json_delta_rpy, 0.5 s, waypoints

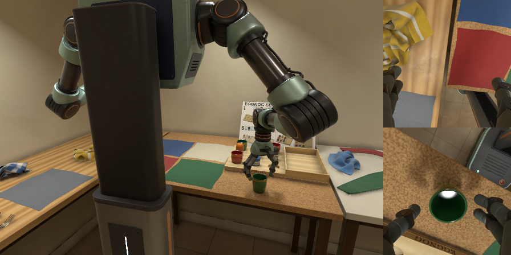R 250 -354 75, 0 0 -100, -44 90 0, 78, tips 0 -48 145, 12 47 146, -12 47 146. L 406 358 244, 0 0 -100, 0 -100 0, 126, tips 0 75 145, 12 -74 147, -12 -74 147. Base. Camera -599 -321 510, 92 27 -28, 27 -96 -2

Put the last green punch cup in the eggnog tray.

{"right": {"position": {"x": -0.2, "y": -0.1, "z": -17.9}, "rotation": {"roll": -0.1, "pitch": 0.0, "yaw": 0.0}, "thumb": {"thumb_x": 0.0, "thumb_y": 0.3, "thumb_z": 0.0}, "index": {"index_x": 0.0, "index_y": -0.1, "index_z": 0.0}, "middle": {"middle_x": 0.0, "middle_y": -0.1, "middle_z": 0.0}}, "left": {"position": {"x": 0.0, "y": 0.5, "z": -0.2}}, "base": {"forward": 0.0, "left": -0.1, "turn_left": 0.0}}
